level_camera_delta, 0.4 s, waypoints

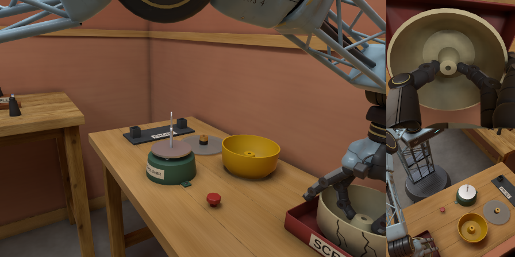R 372 358 466, -1 100 -1, -57 0 82, 30, tips 0 -32 176, 30 107 170, 0 21 177, -30 108 170. Camera 420, 1 34 94, 100 -3 0

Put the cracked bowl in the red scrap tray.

R500500500499499500503t500499500i500499501m500502501r500499501
